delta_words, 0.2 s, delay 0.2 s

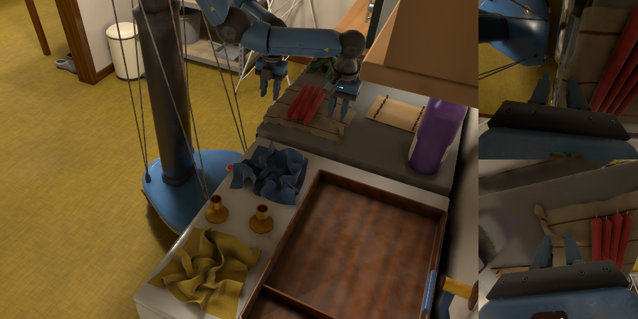R 295 699 977, 0 100 0, -89 0 46, 26. L 105 737 1148, 0 100 0, 89 0 -46, 34. Base. Camera 1610, 0 67 74, 100 0 0

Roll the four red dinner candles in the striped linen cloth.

R left 2 away 5 L right 10 up 31 away 25 tipaway 0 B500500500
